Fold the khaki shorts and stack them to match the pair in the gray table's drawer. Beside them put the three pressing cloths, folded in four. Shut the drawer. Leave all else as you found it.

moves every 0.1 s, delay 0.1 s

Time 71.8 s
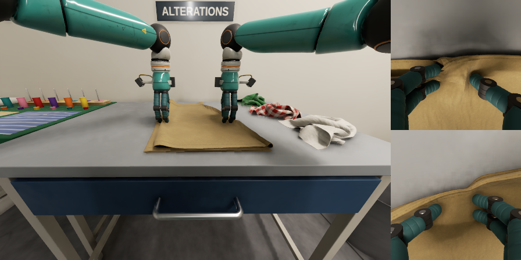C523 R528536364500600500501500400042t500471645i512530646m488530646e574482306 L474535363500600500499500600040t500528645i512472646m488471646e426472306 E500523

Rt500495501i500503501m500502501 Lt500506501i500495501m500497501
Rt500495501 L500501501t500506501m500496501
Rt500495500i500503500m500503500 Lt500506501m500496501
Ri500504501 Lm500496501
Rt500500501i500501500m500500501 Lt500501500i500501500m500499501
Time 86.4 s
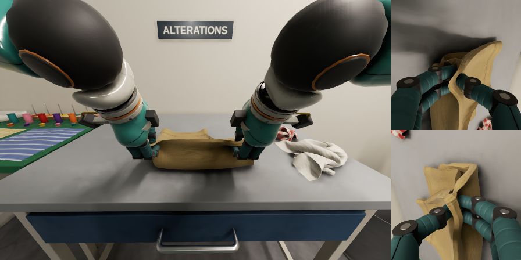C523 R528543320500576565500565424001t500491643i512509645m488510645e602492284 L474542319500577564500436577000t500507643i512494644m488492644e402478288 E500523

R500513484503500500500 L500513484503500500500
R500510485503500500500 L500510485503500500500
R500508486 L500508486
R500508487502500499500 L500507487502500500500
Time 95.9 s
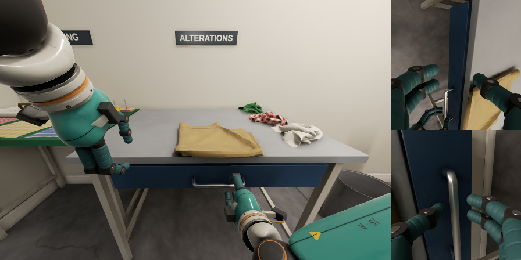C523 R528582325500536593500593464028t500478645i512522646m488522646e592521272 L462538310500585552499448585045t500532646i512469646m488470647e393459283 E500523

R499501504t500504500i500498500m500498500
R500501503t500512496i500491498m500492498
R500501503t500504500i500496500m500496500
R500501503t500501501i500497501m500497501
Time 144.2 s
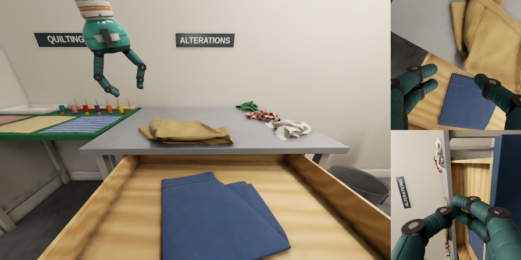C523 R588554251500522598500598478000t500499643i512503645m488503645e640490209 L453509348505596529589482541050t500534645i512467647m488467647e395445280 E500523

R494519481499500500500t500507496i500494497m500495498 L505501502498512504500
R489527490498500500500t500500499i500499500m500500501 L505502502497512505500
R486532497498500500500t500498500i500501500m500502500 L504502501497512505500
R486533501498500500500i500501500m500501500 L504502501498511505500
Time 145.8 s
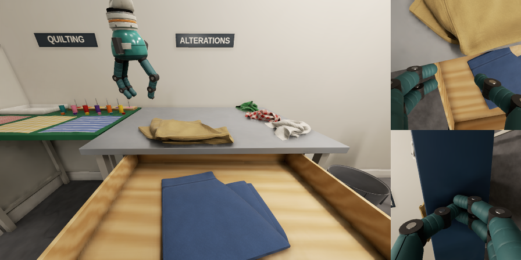C523 R576579257499527596500596473000t500498643i512505646m488505646e631513209 L461513349503599516596502471048t500533645i512468646m488468647e406449289 E500523

R500500544t500517490i500485492m500485492 L505504503499512501500t500497500i500503500m500503500
R500499545t500521487i500481490m500481490e500500524 L505504503499512502500t500500501i500500501m500501500
R500498545t500521487 L505504502499512502500m500499500
R500497546t500519488 L505504502498512501500i500499500m500499500
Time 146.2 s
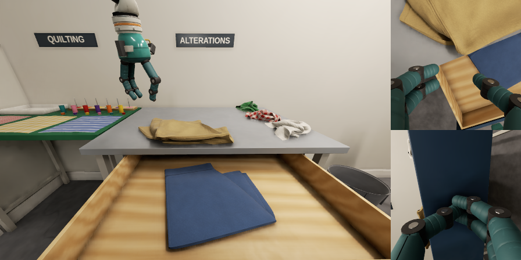C523 R575580272499528596500596472000t500502642i512503645m488504644e631513216 L463515350503599514589504454046t500532646i512469647m488470646e408450290 E500523

R500497546 L504504502498512501500
R501497546 L504504502498512501500i500501500
R501497547 L505504502499512501500
R501497547 L505504502499512501500t500499500i500501500m500501500
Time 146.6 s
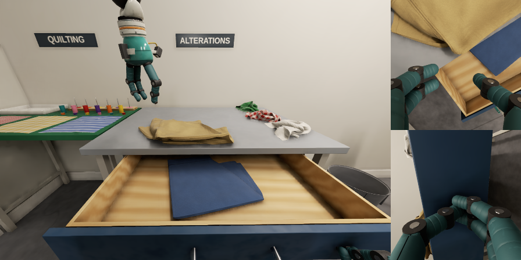C523 R575580289499528596500596472000t500502642i512503645m488504645e630513224 L466516350504599511579504438046t500532646i512469647m488469646e410452291 E500523

R501497546e496500524 L505504502499512501500
R501496546t500513492i500486494m500487494 L505504502498512501500
R501496546t500507496i500492497m500492497 L505504502498512502500
R501496546t500501499i500496499m500497499 L505504502499511502500
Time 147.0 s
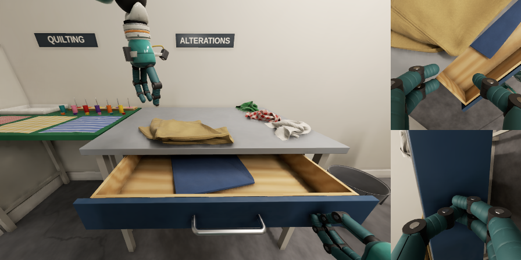C523 R575580305499528596500596472000t500501642i512504645m488504645e628514232 L468518351504600508566504425045t500531646i512470647m488470646e413453293 E500523

R502497546t500495502i500501501m500502501 L505504502499512501500
R502497546t500496501i500501501 L505504502498512501500t500499500i500501500m500501500
R502497546t500506497i500494498m500494498 L505504502498512501500
R502498545t500515490i500486493m500486493e491500524 L505504503499512501500t500498500
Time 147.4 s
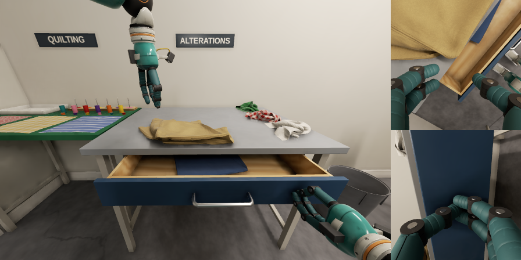C523 R575580321499527596500596473000t500499642i512505645m488505645e626515239 L470519351503600505551503414044t500531646i512470647m488470646e416455294 E500523

R502498544t500520487i500482491m500482491 L505504502499512501500t500499500
R502496542i500482491 L505504502499512502500i500501500m500501500
R502496537t500517489 L505504502498512502500
R502495532t500517490 L505503502498511501500
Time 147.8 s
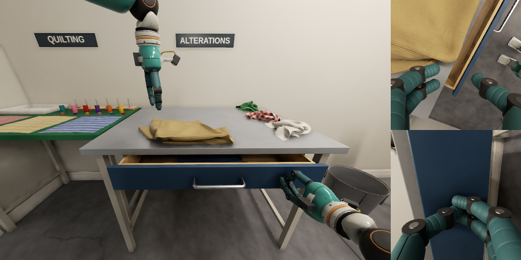C523 R575580335499528596500596472000t500502641i512503644m488503644e622515247 L472521352502600503534502406042t500530646i512471647m488471646e420456295 E500523

R502496528t500517489 L505503502499511501500
R503495526 L505504502499512501500t500499500i500501500m500501500
R503496524 L505504502498512501500
R503496523t500512492i500487494m500488494 L505504502498511501500
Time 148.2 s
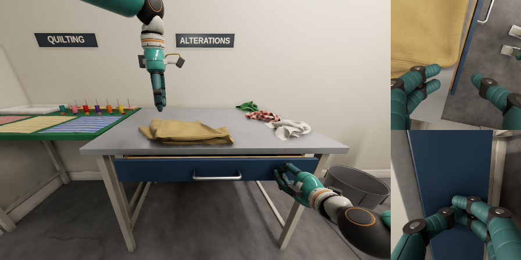C523 R574580343499528596500596472000t500503641i512503644m488503644e619516251 L474522352501600501517500401041t500529646i512472647m488472646e423458297 E500523

R502496518t500506496i500492497m500493497 L503502502500507501500
Rt500500499i500497500m500498500 L501501501
Rt500494502i500502502m500502502
hold
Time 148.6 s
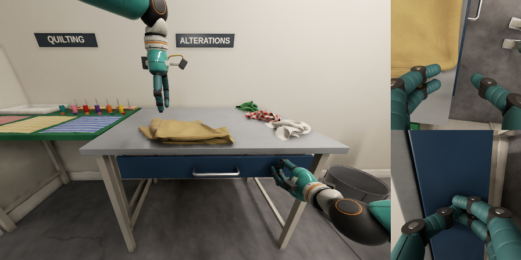C523 R574580346499527596500596473000t500500642i512504645m488504645e618516252 L475522353500600501511501401040t500529646i512472647m488472646e425458297 E500523

Rm500502501
hold
Rt500506497i500494498m500495498 L500501501
Rt500516491i500486494m500487494
Rt500520487i500482491m500483491
Rt500518488i500483491
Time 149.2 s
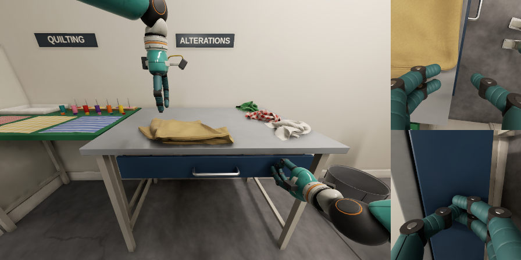C523 R574580346499528596500596472000t500501641i512503645m488504645e618516252 L475523353500600501511501401040t500529646i512472647m488472646e425458297 E500523

Rt500517489i500483491 L500500501
hold
R501493500t500513492i500486493m500487493
R499488486t500495500i500502499m500503499
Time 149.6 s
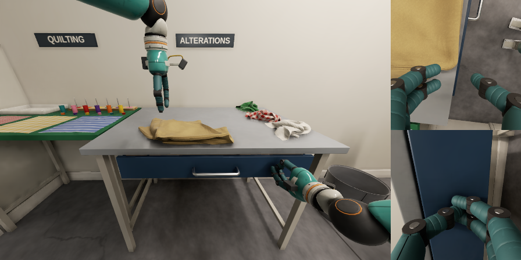C523 R575579346499527596500596473000t500502641i512502644m488503644e619516252 L475523353500600501511501401040t500529646i512472647m488472646e425458297 E500523

R496488474499500500500t500477503i500517501m500521502
R494486470497500500500t500472504i500524503m500528503
R494481476495500500500i500521502e514483496
R494478484492500500500t500483502i500516502m500513501e514477502 Le501496500
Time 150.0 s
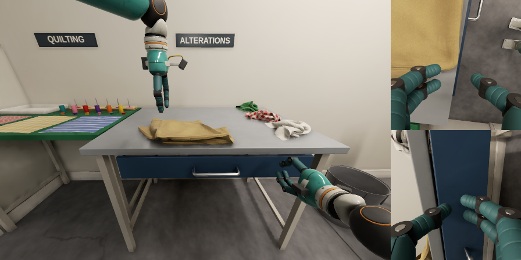C523 R572572335499531595500595469029t500478645i512522647m488526647e625511248 L475523353500600500511500401040t500529646i512472647m488472646e425458297 E500523

R494474491490500500500i500509500e512472506
R493470494488500500500 L500499501500500500500
R493470495486500500500t500498500i500502499m500500499
R493470496485500500500
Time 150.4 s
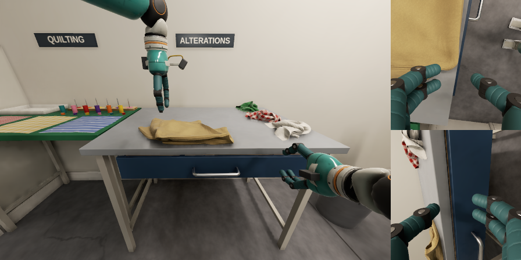C523 R570561331499548588500588452044t500469646i512530647m488530647e629498251 L475523353500600500511500401040t500529646i512472647m488472646e425458297 E500523

R493469497485500500500
R493469497486500500500
R493470498486500500500
R492472499485500500500
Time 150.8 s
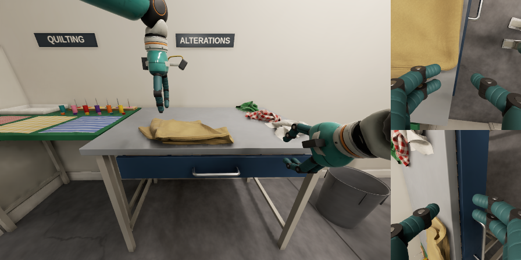C523 R567548329500565576501576435044t500469645i512530646m488530646e631483256 L475523353500600500511500401040t500529646i512472647m488472646e425458297 E500523

R491475502485500500500
R489479507485500500500
R488482510485500500500
R487484512485500500500
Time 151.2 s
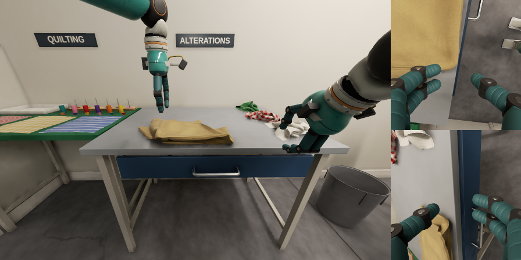C523 R562538332500580560501560420044t500469645i512530646m488530646e627475264 L475523353500600500511500401040t500529646i512472647m488472646e425457297 E500523

R487485514485501500500
R486485514485500501500
R486485514486500501500
R487485514486500500500
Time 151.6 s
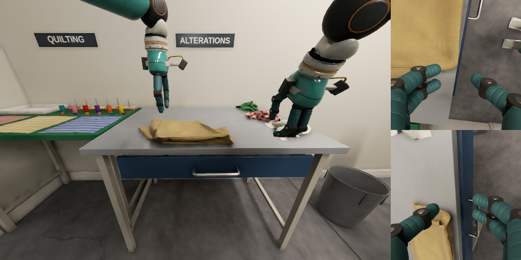C523 R556532337499591541501541409044t500469645i512530646m488530646e619471274 L475523353500600500511500401040t500529646i512472647m488472646e425457297 E500523

R487485514486500500500
R486485515486500500500
R486486515486500500500
R486486514486500500500
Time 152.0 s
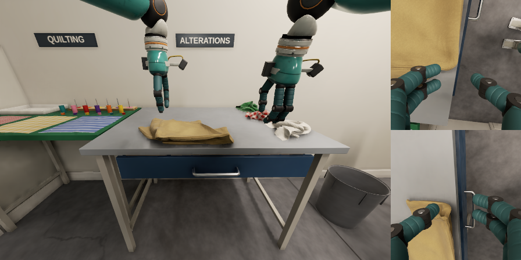C523 R550526343500598520501520402044t500469645i512530646m488530646e608469284 L475523353500600500511500401040t500529646i512472647m488472646e425457297 E500523

R490489511489500500500
R495494505
hold
R500500499500500500500
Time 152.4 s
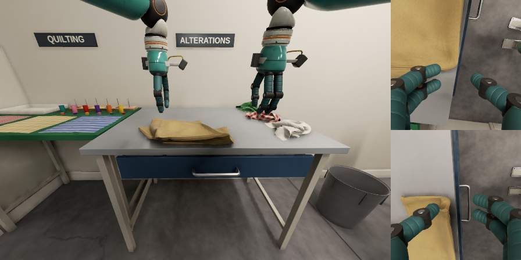C523 R547522346500599510501510401044t500469645i512530646m488530646e602468288 L475523353500600500511500401040t500529646i512472647m488472646e425457297 E500523

R500501500
hold
B503500500
R501500500 B511501500
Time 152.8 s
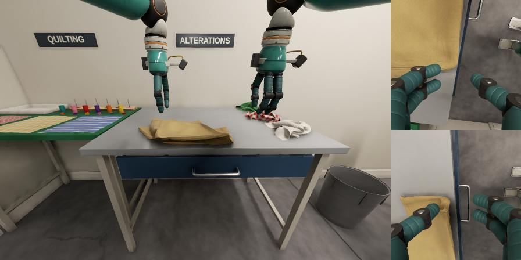C523 R547523346500599510501510401044t500469645i512530646m488530646e602468289 L475523353500600500511500401040t500529646i512472647m488472646e425458297 E500523

B523502500
B536504500
B547505500
B555505499
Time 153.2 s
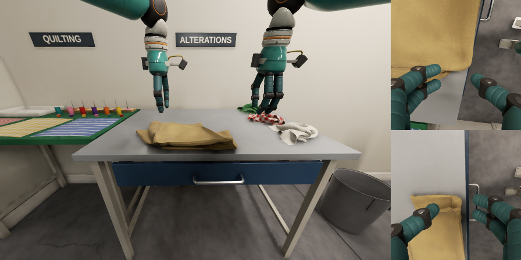C523 R548523346500599510501510401044t500469645i512530646m488530646e602468289 L475523353500600500511500401040t500529646i512472647m488472646e425458297 E500523

B560506499
B562506500
B563506500
B561506500
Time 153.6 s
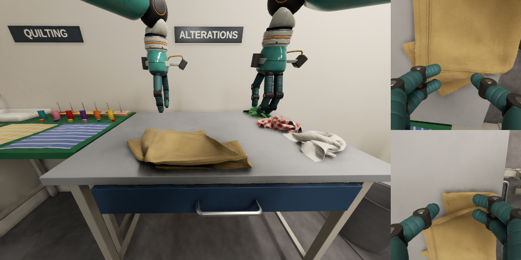C523 R548523346500599510501510401044t500469645i512530646m488530646e602468288 L475523353500600500511500401040t500529646i512472647m488472646e425457297 E500523

B557506499
B550505499
B540504500
B529503500
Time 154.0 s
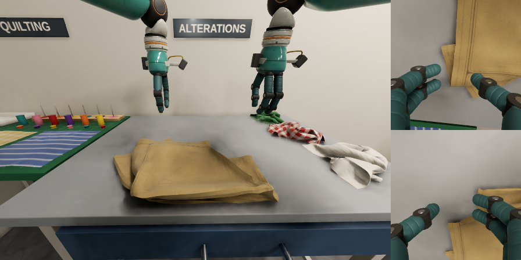C523 R548523346500600510501510400044t500469645i512530646m488530646e602468288 L475523353500600500511500401040t500529646i512472647m488472646e425457296 E500523

B517501500
hold
hold
hold
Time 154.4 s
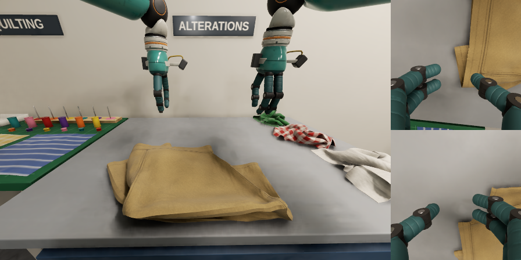C523 R548523346500600510501510400044t500469645i512530646m488530646e602468288 L475523353500600500511500401040t500529646i512472647m488472646e425457297 E500523

hold
hold
hold
hold
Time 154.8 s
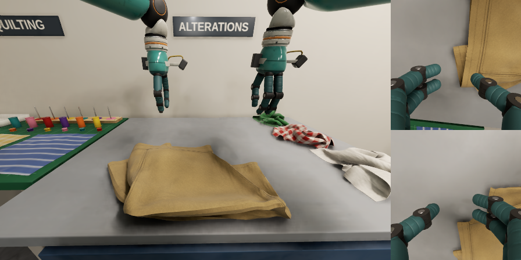C523 R548523346500600510501510401044t500469645i512530646m488530646e602468288 L475523353500600500511500401040t500529646i512472647m488472646e425457297 E500523

L500512500500497500500t500499500i500501500m500501500
L501525502500494500500t500498500i500503500m500503500
L501531502500493500500t500495499
L500529502500493500500t500497500i500503500m500503500
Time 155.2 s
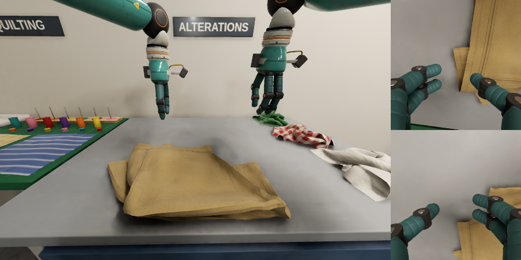C523 R548523346500600510501510401044t500469645i512530646m488530646e602468288 L475532353500600500518500402036t500527646i512474647m488474646e426462297 E500523

L500529501500493500500t500495498i500504499m500503499
L501530502500493500500t500499500i500502500m500502500
L501529502500493500500t500497499i500503499m500502499
L501527501500494500500t500500501i500500501m500501501
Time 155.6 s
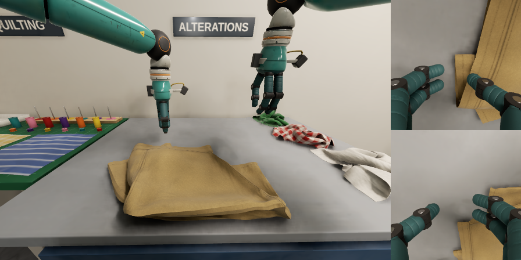C523 R548523346500599510501510401044t500469645i512530646m488530646e602468288 L476545354500600499529499404030t500524645i512477646m488477646e429469298 E500523

L500522501501496500500t500497500i500502500m500502500
L500517500t500501501i500500501m500500501
L500514499
L500514499500500500500i500499500
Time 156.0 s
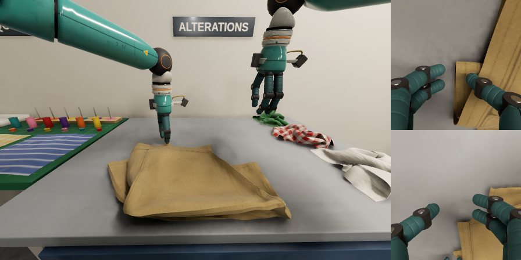C523 R548523346500599510501510401044t500469645i512530646m488530646e602468288 L476553354500600500532500405029t500523646i512477647m488477647e430474298 E500523

L500513499t500501500
L500512499
L500508499
hold
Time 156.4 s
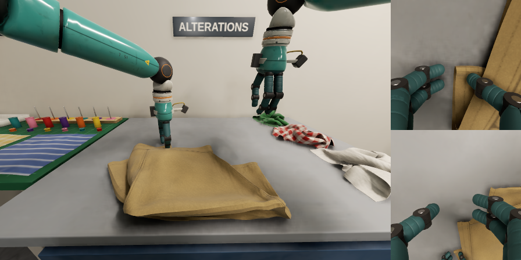C523 R548523346500599510501510401044t500469645i512530646m488530646e602468288 L476557354500600500532500405030t500523645i512477647m488477647e431477298 E500523

Lt500498499i500502499m500502499
Lt500495499i500505499m500505499
Lt500500501i500501500m500502500
Lt500493498i500506498m500506498
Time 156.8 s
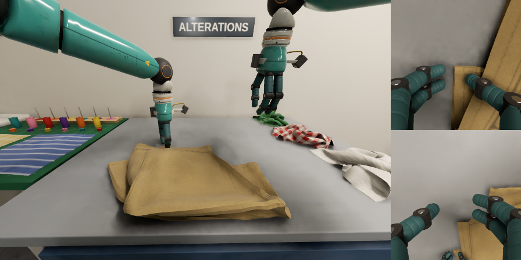C523 R548523346500599510501510401044t500469645i512530646m488530646e602468288 L476557354500600500532500405024t500521644i512480646m488480646e431477298 E500523

Lt500500501i500501500m500501500
Lt500495499i500504499m500505499
Lt500502502i500499501m500499501
Lt500497500i500503500m500503500
Lt500500501i500500501m500500501
Lt500497499i500503499m500503499
Lt500501501i500500501m500499501
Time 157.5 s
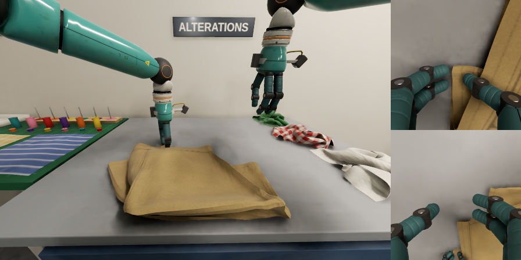C523 R548523346500599510501510401044t500469645i512530646m488530646e602468288 L476557354500600500532500405015t500517644i512485646m488485646e431477298 E500523

Lt500497499i500503499m500503499
Lt500500502i500501501m500500501
Lt500497499i500503499m500503499
Lt500490497i500508498m500508498
L499503501t500485494i500512496m500513496
Lt500482492i500514494m500515494
Li500511496
